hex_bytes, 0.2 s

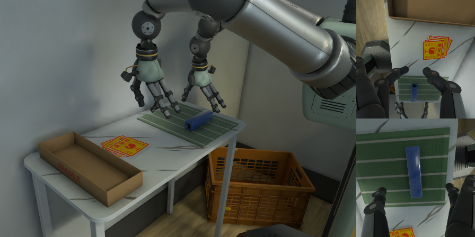R 108 408 1057, 9 99 11, 79 0 -62, 126, tips 0 -75 145, 23 101 131, 0 74 147, -23 101 131. L -73 322 798, 2 100 10, -78 -5 63, 30, tips 0 25 145, 23 -103 129, 0 -23 147, -23 -101 130. Base. Camera 516, 3 41 91, 100 -6 0

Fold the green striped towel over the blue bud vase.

82D8248048137F38030BE80084D81A8007F080880078782880080080E7A87E283B7EE80E802C32800800800800800800800800800800800800800800800
